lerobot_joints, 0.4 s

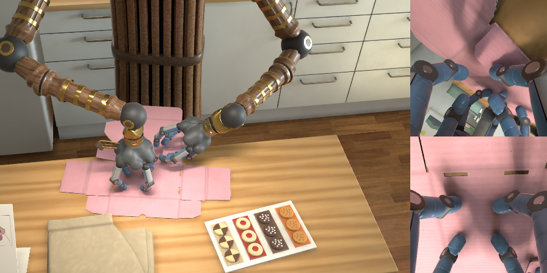R joints 27 62 -106 96 59 -80 -58, 582 0 869, 2 -1 -100, -70 71 -2, 66, tips 0 -46 177, 42 -1 176, 1 40 176, -42 0 177. L joints 91 41 -118 112 80 -64 -67, 467 86 900, 0 -78 -63, 0 63 -78, 49, tips 0 35 179, 34 0 179, 0 -34 179, -34 0 179. Torso joints 489. Base. Camera 1837 226 2365, -70 0 -71, -5 100 5
{"right_j1.pos": 26.6, "right_j2.pos": 62.1, "right_j3.pos": -105.5, "right_j4.pos": 96.4, "right_j5.pos": 58.8, "right_j6.pos": -79.8, "right_j7.pos": -58.0, "right_grip.pos": 34, "right_thumb_x.pos": 0.0, "right_thumb_y.pos": -46.0, "right_thumb_z.pos": 177.5, "right_index_x.pos": 42.1, "right_index_y.pos": -1.4, "right_index_z.pos": 176.2, "right_middle_x.pos": 0.9, "right_middle_y.pos": 40.0, "right_middle_z.pos": 175.9, "right_ring_x.pos": -42.4, "right_ring_y.pos": -0.3, "right_ring_z.pos": 176.6, "left_j1.pos": 91.0, "left_j2.pos": 40.6, "left_j3.pos": -118.5, "left_j4.pos": 112.1, "left_j5.pos": 80.3, "left_j6.pos": -63.8, "left_j7.pos": -67.0, "left_grip.pos": 25, "left_thumb_x.pos": 0.0, "left_thumb_y.pos": 34.9, "left_thumb_z.pos": 179.2, "left_index_x.pos": 33.5, "left_index_y.pos": 0.0, "left_index_z.pos": 178.8, "left_middle_x.pos": -0.1, "left_middle_y.pos": -33.7, "left_middle_z.pos": 178.7, "left_ring_x.pos": -34.2, "left_ring_y.pos": 0.2, "left_ring_z.pos": 179.2, "t1.pos": 489.5, "forward.pos": 0.0, "left.pos": 0.0, "turn_left.pos": 0.0}

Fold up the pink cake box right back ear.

{"right_j1.pos": 27.3, "right_j2.pos": 62.7, "right_j3.pos": -104.5, "right_j4.pos": 98.1, "right_j5.pos": 60.3, "right_j6.pos": -80.9, "right_j7.pos": -58.0, "right_grip.pos": 28, "right_thumb_x.pos": 0.0, "right_thumb_y.pos": -36.1, "right_thumb_z.pos": 175.0, "right_index_x.pos": 31.6, "right_index_y.pos": -0.4, "right_index_z.pos": 173.7, "right_middle_x.pos": -0.1, "right_middle_y.pos": 31.1, "right_middle_z.pos": 173.4, "right_ring_x.pos": -30.9, "right_ring_y.pos": -0.4, "right_ring_z.pos": 173.1, "left_j1.pos": 88.2, "left_j2.pos": 44.2, "left_j3.pos": -113.2, "left_j4.pos": 118.5, "left_j5.pos": 80.5, "left_j6.pos": -68.0, "left_j7.pos": -60.4, "left_grip.pos": 26, "left_thumb_x.pos": 0.0, "left_thumb_y.pos": 36.8, "left_thumb_z.pos": 179.9, "left_index_x.pos": 33.6, "left_index_y.pos": 0.0, "left_index_z.pos": 178.7, "left_middle_x.pos": -0.1, "left_middle_y.pos": -33.8, "left_middle_z.pos": 178.7, "left_ring_x.pos": -34.1, "left_ring_y.pos": 0.0, "left_ring_z.pos": 179.0, "t1.pos": 488.5, "forward.pos": -0.1, "left.pos": 0.0, "turn_left.pos": 0.0}
